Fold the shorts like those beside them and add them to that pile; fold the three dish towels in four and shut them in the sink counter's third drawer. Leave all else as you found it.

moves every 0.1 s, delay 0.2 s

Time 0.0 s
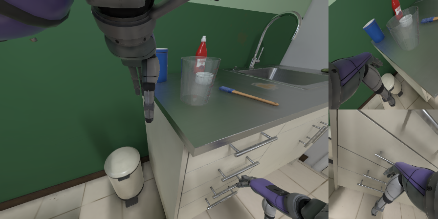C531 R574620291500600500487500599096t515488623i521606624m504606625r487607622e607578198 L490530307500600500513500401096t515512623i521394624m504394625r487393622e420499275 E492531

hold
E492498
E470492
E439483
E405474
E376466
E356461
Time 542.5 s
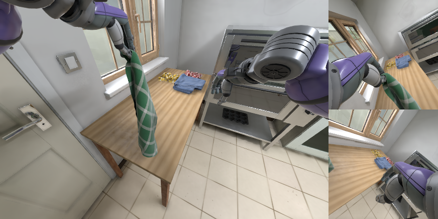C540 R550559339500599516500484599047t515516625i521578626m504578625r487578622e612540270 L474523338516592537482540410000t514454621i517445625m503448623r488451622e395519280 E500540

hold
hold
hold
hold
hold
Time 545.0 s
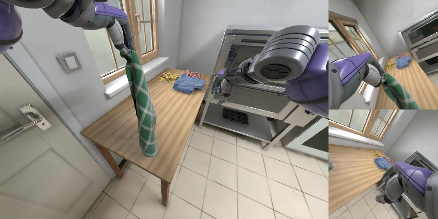C540 R550559339500599516500484599047t515516625i521578626m504578625r487578622e612540270 L474523338516592537482540410000t514454621i517445625m503448623r488451622e395519280 E500540

hold
hold
hold
hold
hold
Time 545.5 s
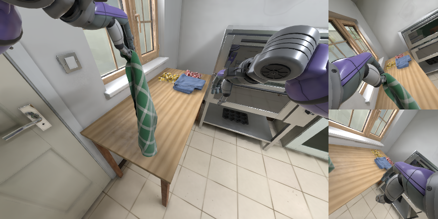C540 R550559339500599516500484599047t515516625i521578626m504578625r487578622e612540270 L474523338516592537482540410000t514454621i517445625m503448623r488451622e395519280 E500540

hold
hold
hold
hold
hold
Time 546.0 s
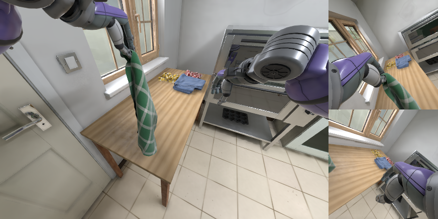C540 R550559339500599516500484599047t515516625i521578626m504578625r487578622e612540270 L474523338516592537482540410000t514454621i517445625m503448623r488451622e395519280 E500540

hold
hold
hold
hold
hold
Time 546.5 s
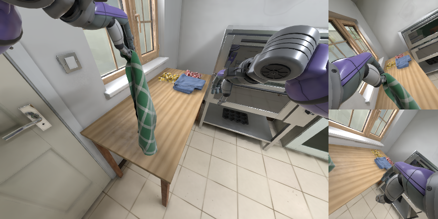C540 R550559339500599516500484599047t515516625i521578626m504578625r487578622e612540270 L474523338516592537482540410000t514454621i517445625m503448623r488451622e395519280 E500540

hold
hold
hold
hold
hold
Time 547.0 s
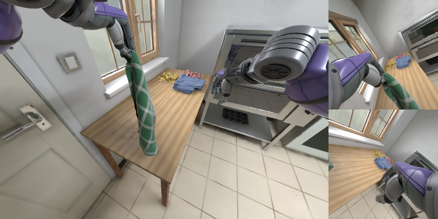C540 R550559339500599516500484599047t515516625i521578626m504578625r487578622e612540270 L474523338516592537482540410000t514454621i517445625m503448623r488451622e395519280 E500540

hold
hold
hold
hold
hold
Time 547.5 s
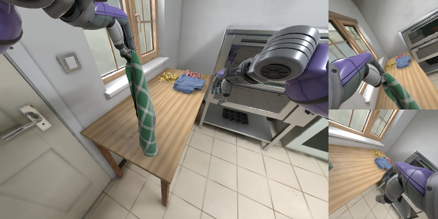C540 R550559339500599516500484599047t515516625i521578626m504578625r487578622e612540270 L474523338516592537482540410000t514454621i517445625m503448623r488451622e395519280 E500540

B500498501
B500496503
B499494505
R501500499 B499493507
B500491509
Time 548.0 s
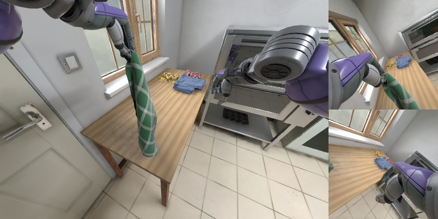C540 R550559339500599516500484599047t515516625i521578626m504578625r487578622e612540270 L474523338516592537482540410000t514454621i517445625m503448623r488451622e395519280 E500540

L500500500 B500488510
B500486512
B500484514
B499483516
B499481517
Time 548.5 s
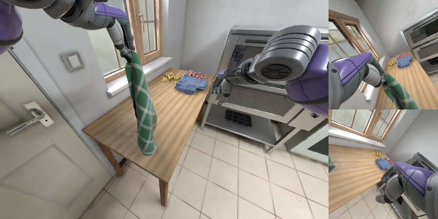C540 R550559339500599516500484599047t515516625i521578626m504578625r487578622e611540269 L474523338516592537482540410000t514454621i517445625m503448623r488451622e395519280 E500540

B499479518
B500477520
B500475522
B500473523
B499472525
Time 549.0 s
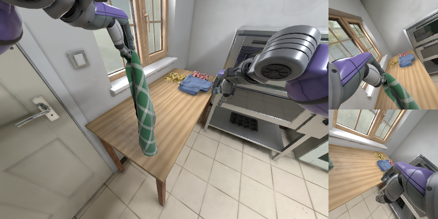C540 R550559339500599516500484599047t515516625i521578626m504578625r487578622e612540270 L474523338516592537482540410000t514454621i517445625m503448623r488451622e395519280 E500540

B499471526
B500469527
B500467529
B500466530
B499465531
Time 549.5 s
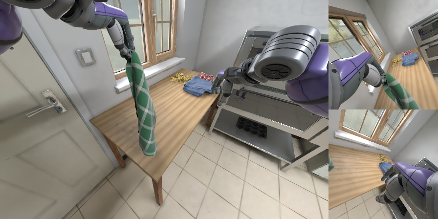C540 R550559339500599516500484599047t515516625i521578626m504578625r487578622e612540270 L474523338516591537482540410000t515454621i517445625m503448623r488451622e395519280 E500540

B499465531
B500463533
B500462533
B500461534
B500460535
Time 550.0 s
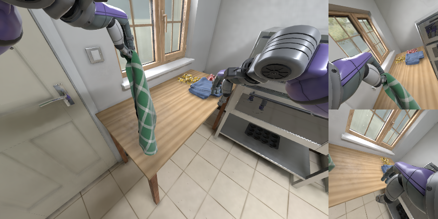C540 R550559339500599516500484599047t515516625i521578626m504578625r487578622e612540270 L474523338516591537482540410000t515454621i517445625m503448623r488451622e395519280 E500540

B500460535
B499460536
R499500501 B499459537
B500459537
B500459536
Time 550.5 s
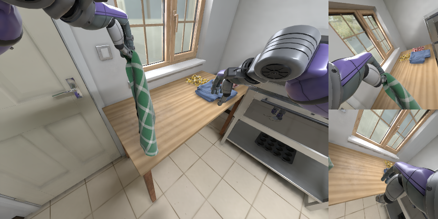C540 R550559339500599516500484599047t515516625i521578626m504578625r487578622e612540270 L474523338516591537482540410000t515454621i517445625m503448623r488451622e395519280 E500540

B500457537
B500458536
B500458538
B499459537
B499459536
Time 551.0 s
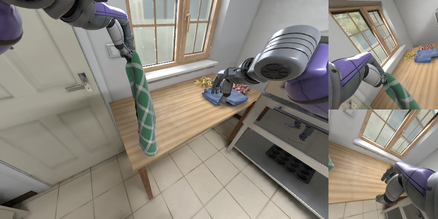C540 R549559339500599516500484599047t515516625i521578626m504578625r487578622e611540270 L474523338516591537482540410000t515454621i517444625m503448623r488451622e395519280 E500540

B500458536
B500459536
B500460536
B500461534
B500462534
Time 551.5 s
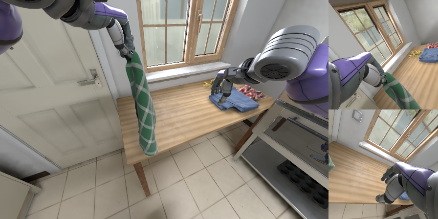C540 R549559339500599516500484599047t515516625i521578626m504578625r487578622e610540269 L474523338516592537482540410000t516454621i517444625m503448623r488451622e394519281 E500540

B499463533
B499464532
B499464532
B500465530
B500467529
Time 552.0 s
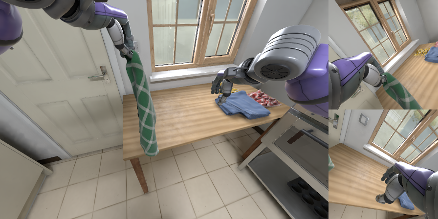C540 R549559339500599516500484599047t515516625i521578626m504578625r487578622e610540269 L474523338516591537482540410000t516454621i517444625m503448623r488451622e394519281 E500540

B500467529
B499470527
B499471525
B500472524
B500474523
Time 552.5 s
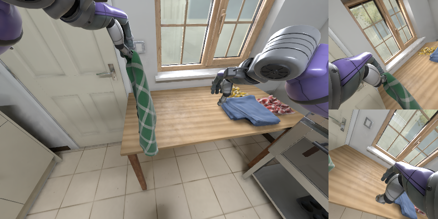C540 R550559339500599516500484599047t515516625i521578626m504578625r487578622e611540269 L474523338516591537482540410000t516454621i517444625m503448623r488451622e394519281 E500540

B500475522
B499477520
B499479519
B499481517
B500483515
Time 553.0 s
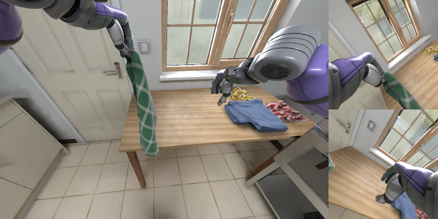C540 R549559339500599516500484599047t515516625i521578626m504578625r487578622e611540270 L474523338516592537482540410000t516454621i517444625m503448623r488451622e395519280 E500540

B500484514
B500487512
B499489510
B499491508
B500493506
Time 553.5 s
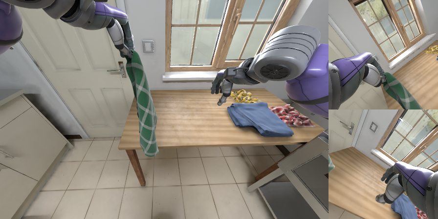C540 R549559339500599516500484599047t515516625i521578626m504578625r487578622e611540270 L474523338516592537482540410000t516454621i517444625m503448623r488451622e395519280 E500540

B500495505
B500497503
hold
hold
hold
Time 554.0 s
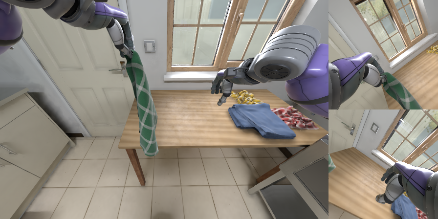C540 R549559339500599516500484599047t515516625i521578626m504578625r487578622e611540270 L474523338516592537482540410000t516454621i517444625m503448623r488451622e395519280 E500540

hold
hold
hold
hold
hold
hold
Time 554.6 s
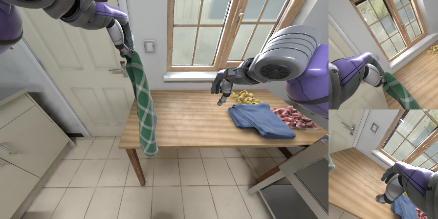C540 R550559339500599516500484599047t515516625i521578626m504578625r487578622e612540270 L474523338516592537482540410000t516454621i517444625m503448623r488451622e395519280 E500540

Re498506502
Re496513504
Re494517505
Re493518505
R499501499500501501500e495515503 L500500500500499500500
R497507497501505503500e498509500 L500500500500496501500
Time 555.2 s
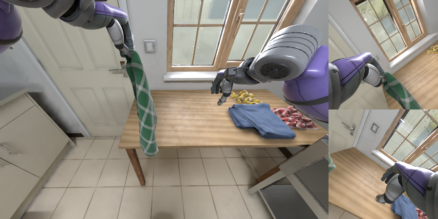C540 R550559339500599516500484599047t515516625i521578626m504578625r487578622e610546272 L474523338516592537482540410000t516454621i517444625m503448623r488451622e395519280 E500540

R496510496503508505500 L501499500500494501500
R495512495503510506500 L501499500499493501500
R494512495503510507500 L501500500499493502500
R494512495503510507500 L501500501499493502500
R494512495503509506500 L501500501499493502500
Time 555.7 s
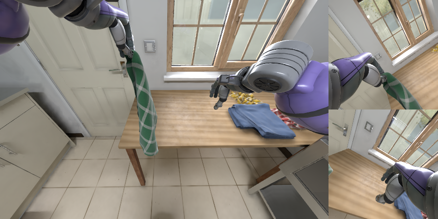C540 R547564337494598521515480597047t515516625i521578626m504578625r487578622e609551271 L474523338510592538491539408000t516454621i517444625m503449623r488451622e398517282 E500540

R494512495503509506500 L501500501499493502500m501505498
R494512495503510506500 L501499500499493501500
R494513495503510506500 L501499500499493501500
R494512495503510507500 L501499501500493502500
R494512495503509507500 L501500501500493502500
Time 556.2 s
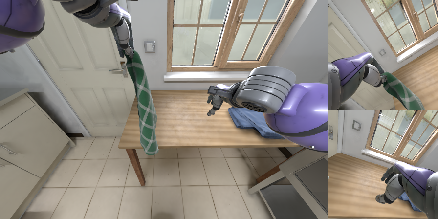C540 R544570335487595528534478591047t515516625i521578626m504578625r487578622e607557271 L475523339503593537502537407000t517454621i517444625m504449624r488451622e403514285 E500540

R494513495503509506500 L502500500499493502500
R494513495503510506500 L501499501499493501500
R494512495503510506500 L501499501499493502500
R494512495503509506500 L501500501499493502500e510489502
R494512495503510506500e493511502 L501500500499493502500
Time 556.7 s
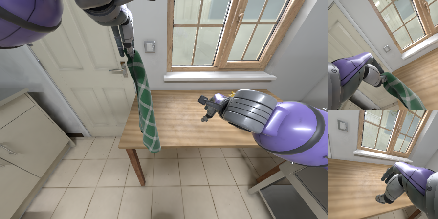C540 R540577332481591537554478581047t515516625i521578626m504578625r487578622e604564271 L475522339495593535513536408000t517454621i517444625m504449624r488451622e409511288 E500540

R494512494503510507500e492511502 L501500500499493501500e509488500
R494511495503509507500 L501499501500493501500
R494514495502509506500 L501500501499493502500e509488500
R494512495503510506500 L501499500499493502500
R494513494503510506500 L501499501499493501500e510487499
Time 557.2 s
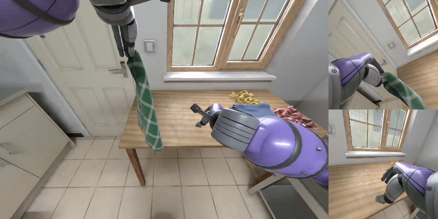C540 R537583330477587545568481571047t515516625i521578626m504578625r487578622e600571271 L475522339488594533523535409000t517454621i517444625m504449624r488451622e414504289 E500540

R493513495503510506500 L501500501499493501500
R493513495503510507500e485520497 L501499501500493502500e511488499
R492512495503509507500e480530491 L501500501500493502500
R493511496503508506500e467549476 L501500500499493501500e510489499
R495512495503509505500e462551470 L501500500499493501500
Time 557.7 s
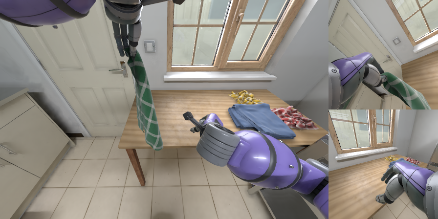C540 R533589327476581554581487556047t515516625i521578626m504578625r487578622e592582270 L475522340482593530534535413000t517454621i517444625m504449624r488451622e419499289 E500540

R496513494503510506500e468537474 L500499501499493501500e511489498
R495512495503510506500e477523483 L501500501499494502500t501480490
R494512495503510506500e480517486 L501500501499494502500e511490498
R493513495503510506500e482514487 L501500501499493502500
R493513495504510506500e480515484 L501499501500493501500e512490498
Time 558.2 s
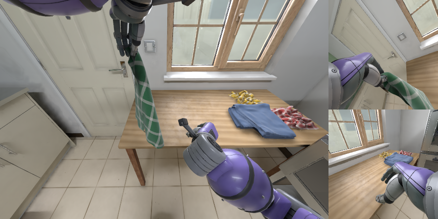C540 R531595325477575562591494541047t515516625i521578626m504578625r487578622e577600258 L475522340476594526543534417000t517453621i516444625m504449624r488451622e425494288 E500540

R492513495504509506500e478516480 L501500501500493501500i503519492
R488513494505504505500e481515476 L501499501499490502500e517489498
R484513493506499504500e487513472 L502499502498488503500e524485496
R482514491507496503500e490512469 L502500502498486503500e527483494
R481513491508496503500e492509470 L502499502499486503500e528484493
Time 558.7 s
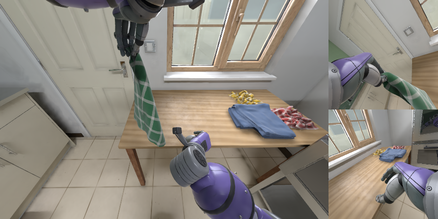C540 R524603322476567571595501532047t515516625i521578626m504578625r487578622e567608247 L476522341468593518558534426000t518453621i516444625m504449624r488451622e434488287 E500540

R481513492508496503500e496506476 L502499502499486503500e529487494
R481514492507496503500e500503482 L501499502499486503500e530489494
R482514492507496503500 L501500502498486503500e530491494
R481514492508496503500 L502499503498486503500e532493494
R482514493508496503500 L502500503499487503500e532496495
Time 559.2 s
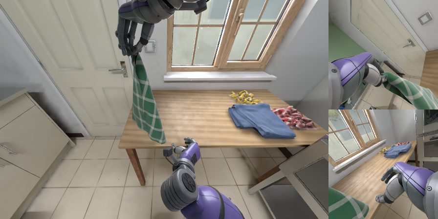C540 R515608318468556576592500538047t515516625i521578626m504578625r487578622e565610235 L476522341460591507572536441000t518453621i516444625m504449623r488451622e449481284 E500540

R482515492507496503500 L501500502499486503500e533498495
R482514492507496503500 L501500502499486503500e533501495
R483512493507496503500 L501499502499488503500e532503496
R489508495504497502500 L501499501499492502500
hold
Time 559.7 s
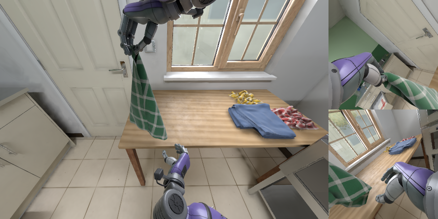C540 R504615314460543581589499545047t515516625i521578626m504578625r487578622e565611230 L476521342455589493583539460000t519453621i516444625m504450623r488451622e466481281 E500540

R499500500
hold
hold
hold
R500500501
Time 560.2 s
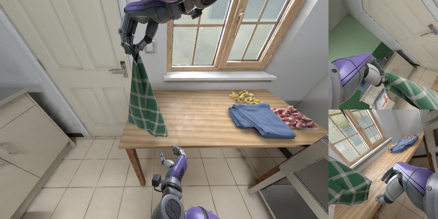C540 R503616314459543581589500545047t515516625i521578626m504578625r487578622e565611230 L476521342455589492583539461000t519453621i516444625m504450623r488451622e468481281 E500540

R501500501
hold
hold
hold
hold
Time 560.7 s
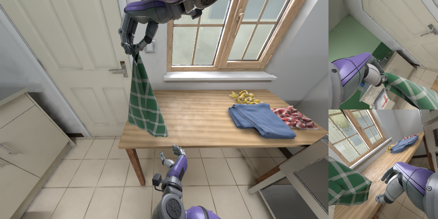C540 R504616314459543581589500545047t515516625i521578626m504578625r487578622e565611230 L476521342455589492583539461000t519453621i516444625m504450623r488451622e468481281 E500540

hold
hold
hold
hold
hold
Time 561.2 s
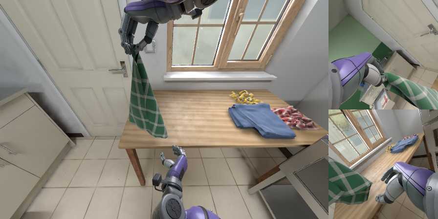C540 R504616314459543581589500545047t515516625i521578626m504578625r487578622e565611230 L476521342455589492583539461000t519453621i516444625m504450623r488451622e468481281 E500540

hold
hold
hold
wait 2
R497495503502496501500i500499500r500499500
R494490506504492503500t500501500m500499500
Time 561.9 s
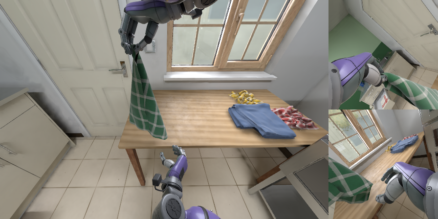C540 R504616314459543581589500545047t515516625i521578626m504578625r487578622e565611230 L476521342455589492583539461000t519453621i516444625m504450623r488451622e468481281 E500540

R494487507504490504500
R494487507504490503500i500499500m500498500r500499500
R494487507504490503500m500499500
R493487507504490503500t500502500i500498500r500499500
R494487507504490503500t500501500m500499500
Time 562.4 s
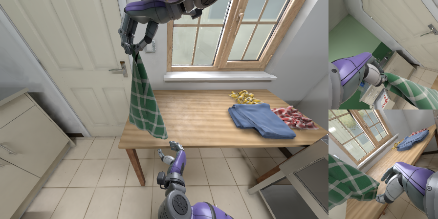C540 R500610317446535576581500558045t515517625i521577626m504576625r487577622e571609234 L476521342455589492583539461000t519453621i516444625m504450623r488451622e468481281 E500540

R494487507504490503500t500501500r500498500e514492512
R494487507504490504500e514492512
R493487507504490504500t500501500i500498500e513492512
R493488507504490503500i500499500m500499500e512492512
R494488507504491503500
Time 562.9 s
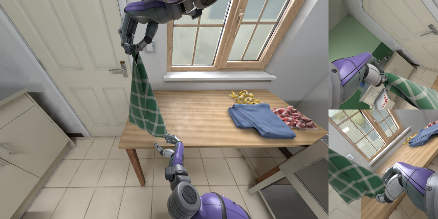C540 R496602321429525566568500573042t515518625i521575626m504575625r487575622e578605240 L476521342455589492583539461000t519453621i516444625m504450623r488451622e468481281 E500540

R492492509503494502500
R491498511
R490500512
R490500511
R491500511
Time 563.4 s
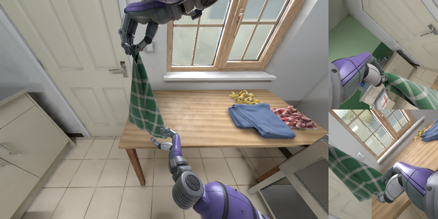C540 R491599326423521560562499579040t515519625i521574626m504574625r487575622e578604245 L476521342455589492583539461000t519453621i516444625m504450623r488451622e468481281 E500540

R491500511
R490500512e490500512
R490500511
R491500512
R491500511
